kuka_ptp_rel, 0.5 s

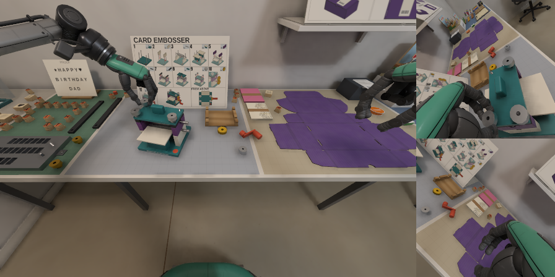R joints 109 99 -64 129 -84 79 -160, 421 -338 214, 0 0 -100, 98 20 0, 24, tips 15 27 125, 23 66 126, 6 67 126, -10 41 66, -21 39 59. L joints 122 47 -104 70 135 -74 -63, 610 210 142, -1 -1 -100, -16 99 -1, 17, tips 18 -29 124, 25 -62 126, 5 -59 124, -10 -43 56, -22 -42 51. Torso joints 150. Base. Head 0 32. Camera 198 0 388, 69 0 -72, 0 -100 0

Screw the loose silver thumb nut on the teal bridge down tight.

R: GRIP(24.5)
L: PTP_REL {A1 0.00, A2 0.24, A3 0.00, A4 0.24, A5 -0.02, A6 0.31, A7 0.49}
L: GRIP(2.6)
L: SET_thumb({thumb_x 6.0, thumb_y 22.6, thumb_z 11.0})
L: SET_index({index_x 3.4, index_y -15.8, index_z 6.6})
L: SET_middle({middle_x -0.9, middle_y -7.2, middle_z 3.4})
